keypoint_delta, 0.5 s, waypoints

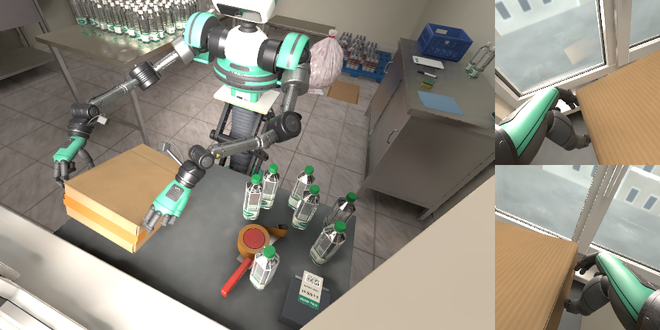R -479 610 485, 20 91 -36, -40 -26 -88, 60, tips 15 9 124, 23 84 125, 6 84 125, -10 40 66, -22 39 60. L -212 613 367, -38 92 -3, 33 17 93, 60, tips 15 -9 124, 23 -84 125, 6 -85 125, -10 -41 66, -22 -39 60. Base. Camera 792, 6 72 70, 100 -8 0

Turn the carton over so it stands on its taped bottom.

R515588531501501504498499496t500500500i503500500m500500500r500500500l500500500 L513588534502501502498499495t500500500i502499500m500500500r500501500l501500500
